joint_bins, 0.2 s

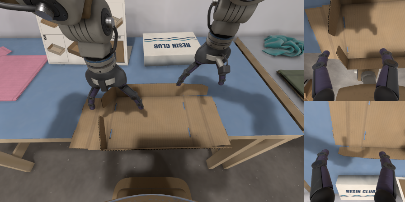R joints 130 12 -120 90 -68 32 73, 446 -169 910, 6 0 -100, -2 100 0, 126, tips 0 -75 146, 0 74 147. L joints 131 10 -108 107 -68 33 -81, 346 109 907, -2 1 -100, 2 -100 -1, 126, tips 0 74 146, 0 -74 147. Torso joints 372. Base. Head 0 52. Camera 112 0 1234, 61 0 -79, 0 -100 0

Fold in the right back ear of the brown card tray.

128 136 119 120 129 127 111 255 128 128 128 128 128 128 125 114 128 114 129 128 129 255 128 128 128 128 128 128 128 128 128 128 128 128
